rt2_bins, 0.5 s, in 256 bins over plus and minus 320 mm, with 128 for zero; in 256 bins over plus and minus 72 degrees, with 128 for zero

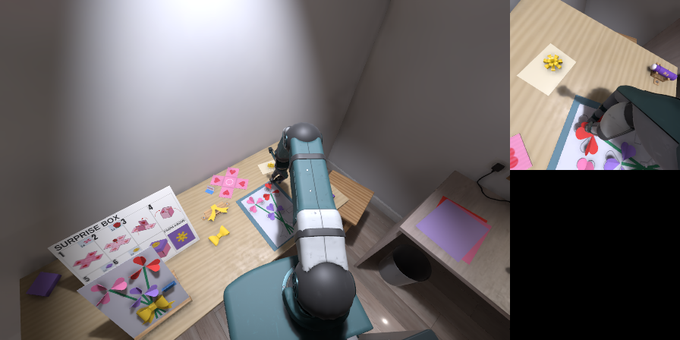R 615 -114 55, 4 60 -80, -1 -80 -60, 0, tips 15 41 124, 17 52 125, 7 45 62. Base. Camera 13 152 962, 61 -17 -78, -28 -96 0

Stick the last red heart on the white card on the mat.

0 129 128 122 128 128 128 255 128 128 128 128 128 128 128 128 128 128 128 128
